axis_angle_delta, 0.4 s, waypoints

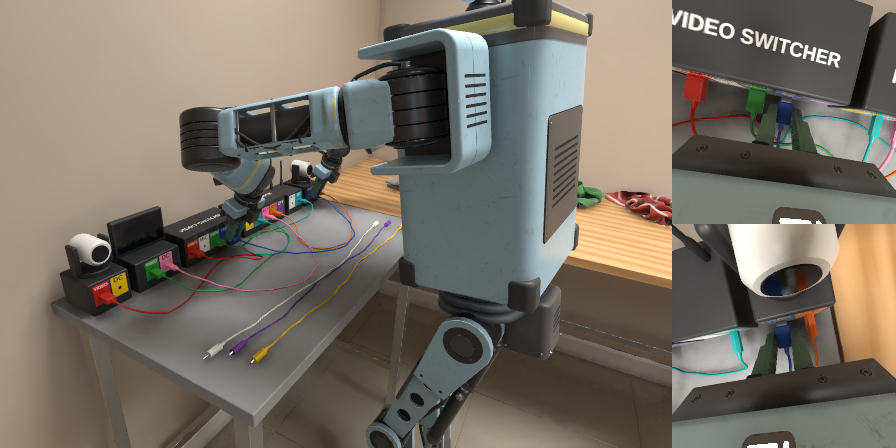R 632 -239 852, 42 6 -90, 16 -99 1, 20. L 558 175 851, 41 9 -91, 18 -98 -1, 20. Base. Camera -282 781 1320, 57 -72 -39, -77 -64 4

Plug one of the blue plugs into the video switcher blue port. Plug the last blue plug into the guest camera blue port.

right position: 2.0 0.4 0.0; rotation: 0.31 -0.93 0.20 0.2; gripper: 0.0
left position: 2.1 0.4 0.0; rotation: 0.00 -1.00 -0.03 0.3; gripper: 0.0
base: 0.0 0.0 0.0
